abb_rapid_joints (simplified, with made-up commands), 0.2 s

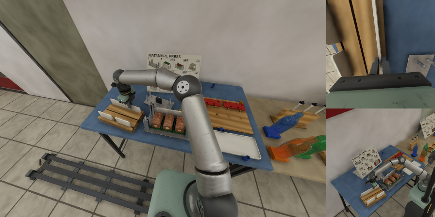R joints -22 54 55 72 -44 74 -5, 439 486 902, 0 0 -100, 99 -16 0, 9. Torso joints 441. Base. Head 12 50. Camera 8 167 1449, 63 14 -76, 22 -98 0
MoveAbsJ [-21.9,54.3,54.9,72.2,-43.7,74.5,-4.6], v10, fine, tool0;
g_MoveTo 9.1;
Set_torso [440.8];
Set_base [0.0,0.0,0.0];
Set_head [12.4,49.6];

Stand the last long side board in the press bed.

g_MoveTo 0.1;
Set_base [0.0,0.2,0.0];
